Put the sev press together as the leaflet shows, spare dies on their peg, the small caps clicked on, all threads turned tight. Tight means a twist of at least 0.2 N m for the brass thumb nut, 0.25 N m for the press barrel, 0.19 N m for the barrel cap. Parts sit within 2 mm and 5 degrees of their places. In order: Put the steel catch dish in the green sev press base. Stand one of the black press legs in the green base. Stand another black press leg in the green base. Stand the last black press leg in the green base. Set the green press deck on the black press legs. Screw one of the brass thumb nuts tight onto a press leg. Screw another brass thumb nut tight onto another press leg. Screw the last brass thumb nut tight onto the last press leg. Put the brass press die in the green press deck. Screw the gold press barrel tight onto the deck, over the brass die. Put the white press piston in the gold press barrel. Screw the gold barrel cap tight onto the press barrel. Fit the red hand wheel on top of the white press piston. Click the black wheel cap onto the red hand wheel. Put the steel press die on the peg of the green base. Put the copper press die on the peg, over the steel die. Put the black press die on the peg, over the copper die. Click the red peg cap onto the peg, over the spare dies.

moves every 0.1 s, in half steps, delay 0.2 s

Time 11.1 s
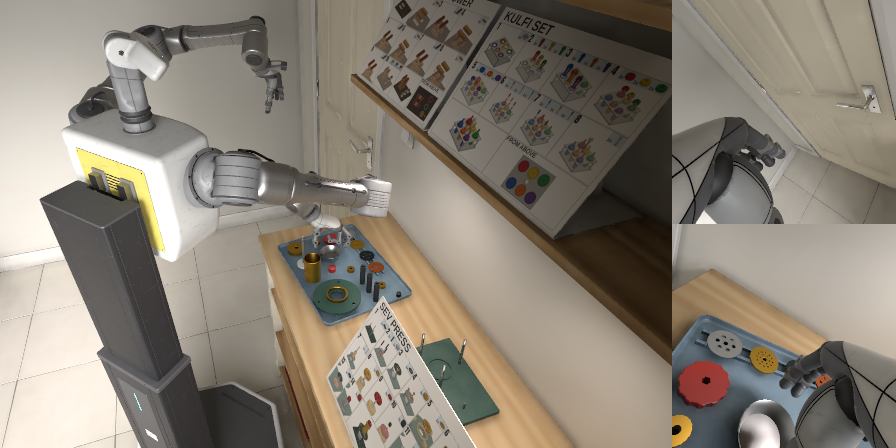C536 R498756564500600500599500514085t510500634i526601635m506601635r490544571e525668503 L449650623500600500485500401104t509510633i525388635m506387635r489387631e358600609

R498518499
R499536497
R499540497
R499530497
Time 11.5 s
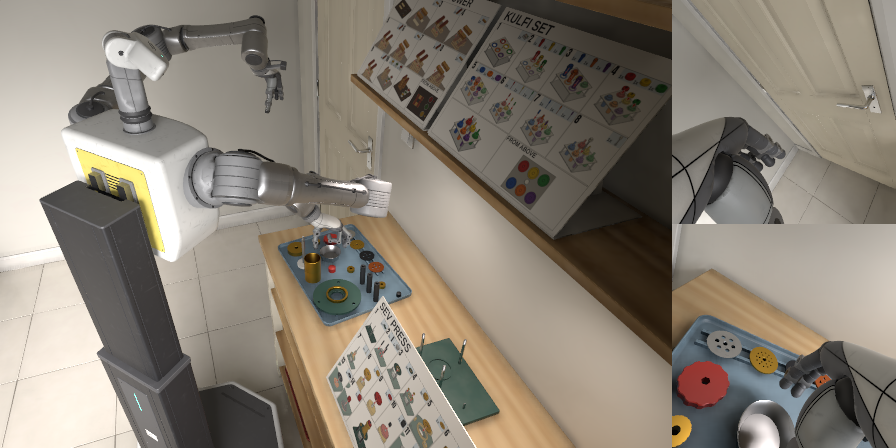C536 R498757564500600500599500514085t510500634i526601635m506601635r490544571e525669503 L449650623500600500485500401104t509510633i525388635m506387635r489387631e358600609

R497518496
hold
hold
hold
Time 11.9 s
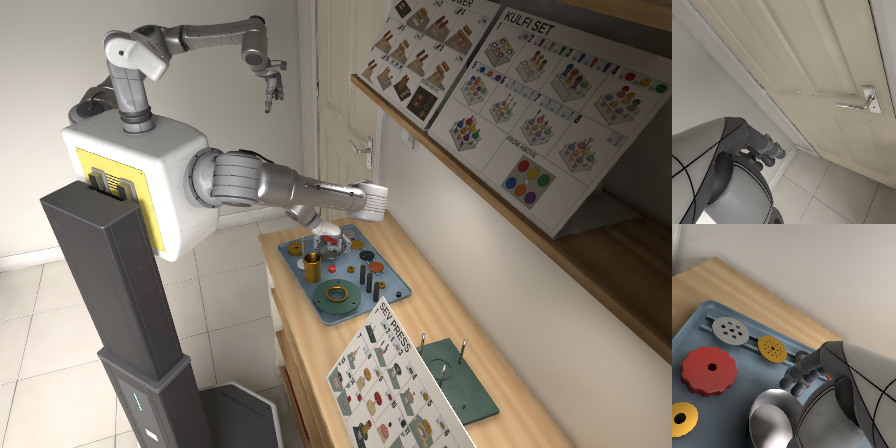C536 R498764564500600500599500514085t510500634i526601635m506601635r490544571e523672503 L449650623500600500485500401104t509510633i525388635m506387635r489387631e358600609

Rt501503500i500497500m500496500
Rt501505500i500495500m500495500
Rt501505500m500495500
Rt501505500i500495500m500495500
Rt501505500i500495500m500495500
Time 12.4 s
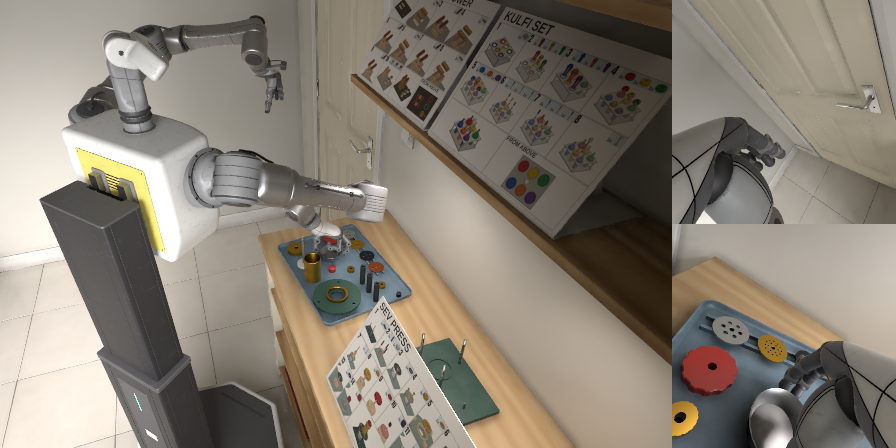C536 R498764564500600500599500514077t511504634i526598635m506597635r490544571e523672503 L449650623500600500485500401104t509510633i525388635m506387635r489387631e358600609

Rt501505500i500495500m500495500
Rt500501500i500495500m501500500
Ri500499500
R498498499t500505500i500499500m500498500
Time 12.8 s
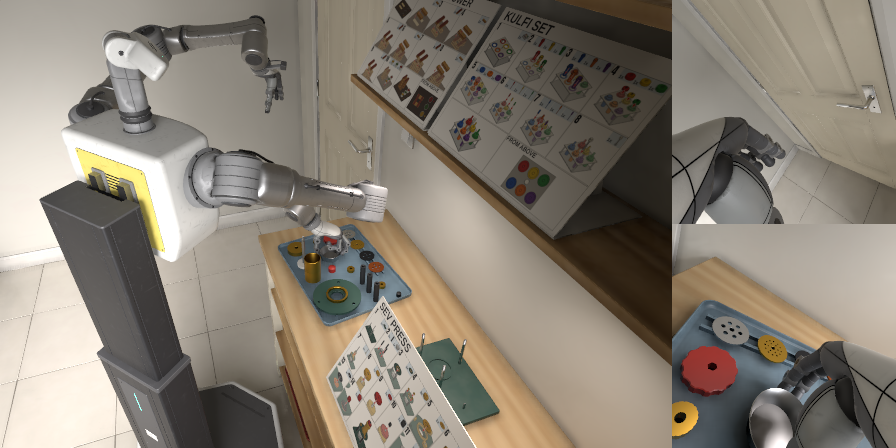C536 R498764564500600500599500514069t512508634i526592635m506593635r490544571e523672503 L449650623500600500485500401104t509510633i525388635m506387635r489387631e358600609

Rt501511500i500497500m500495499r500500497
R499484497t501511500
R500458496t500510500i499495500m500494499r500500497
R509434482500506500500t500509500r500500497
R524420459500514500500t500509500r500500497
